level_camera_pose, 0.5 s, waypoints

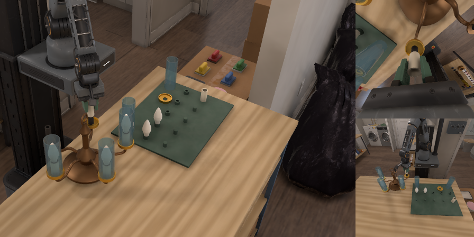R -227 1087 1330, 0 100 0, -90 0 -43, 26. Base. Camera 1259, 6 64 76, 100 -9 0
R443772583500600500410500457026 B500500500

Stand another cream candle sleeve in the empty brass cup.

R443782583500600500410500457022
